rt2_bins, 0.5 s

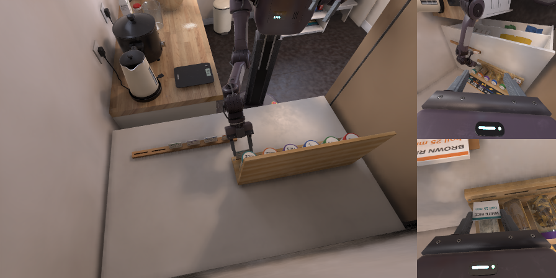R 770 -210 78, 66 22 -72, -23 97 9, 61. L 332 67 413, 47 -45 -76, -9 83 -54, 80. Base. Camera 1157 -308 862, -49 -6 -87, -4 100 -4

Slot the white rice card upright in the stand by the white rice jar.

0 130 128 122 128 128 128 125 128 128 128 128 128 128 70 128 128 128
